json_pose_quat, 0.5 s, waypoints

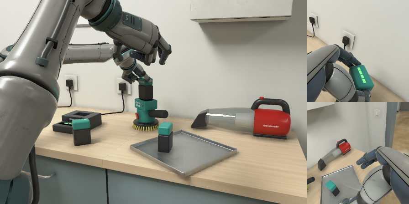R 385 -344 329, 56 47 -68, 64 -77 -1, 79, tips 15 1 122, 24 95 121, 6 95 123, -9 31 78, -18 32 70. L 768 -33 210, 71 -25 -66, -32 -95 1, 53, tips 15 -14 122, 23 -82 123, 6 -82 123, -8 -29 64, -17 -31 56. Camera -62 -728 359, 77 60 -22, 62 -79 0
{"right": {"position": [0.385, -0.344, 0.329], "rotation": [0.139, -0.863, -0.311, -0.374], "gripper": 0.079, "thumb": [0.015, 0.001, 0.122], "index": [0.024, 0.095, 0.121], "middle": [0.006, 0.095, 0.123], "ring": [-0.009, 0.031, 0.078], "little": [-0.018, 0.032, 0.070]}, "left": {"position": [0.768, -0.033, 0.210], "rotation": [0.072, 0.899, -0.143, 0.408], "gripper": 0.053, "thumb": [0.015, -0.014, 0.122], "index": [0.023, -0.082, 0.123], "middle": [0.006, -0.082, 0.123], "ring": [-0.008, -0.029, 0.064], "little": [-0.017, -0.031, 0.056]}}

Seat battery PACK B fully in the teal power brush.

{"right": {"position": [0.384, -0.344, 0.329], "thumb": [0.015, 0.000, 0.122]}, "left": {"position": [0.768, -0.033, 0.198], "gripper": 0.038, "thumb": [0.018, -0.045, 0.114], "index": [0.022, -0.069, 0.123], "middle": [0.006, -0.063, 0.119], "ring": [-0.009, -0.029, 0.063], "little": [-0.017, -0.031, 0.057]}}
